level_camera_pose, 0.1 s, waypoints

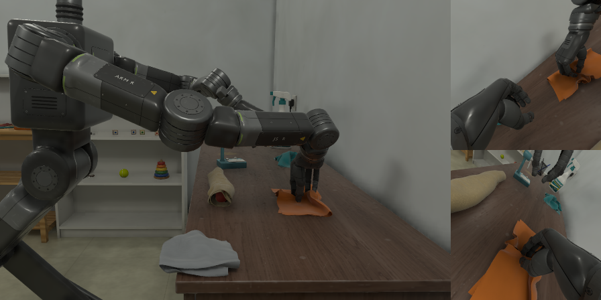R 194 293 914, 0 100 2, 0 -2 100, 3, tips 16 40 123, 21 57 124, 4 59 124, -12 55 122, -28 57 109. L 106 180 1092, 17 99 -1, -99 17 3, 18, tips 15 -30 125, 21 -64 126, 4 -63 126, -12 -63 122, -27 -66 109. Base. Camera 1108, 0 18 98, 100 -1 0
R549573478500600502500498600003t500500500i500500500m500500500r500500500l500500500 L526545523517599499401517503018t500500500i500500500m500500500r500500500l500500500 B500500500

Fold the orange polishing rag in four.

R549574478500600501500499600000t501514494i499491497m500494498r500498500l500498500 L526545523517599499401517503019t500499500m500499499
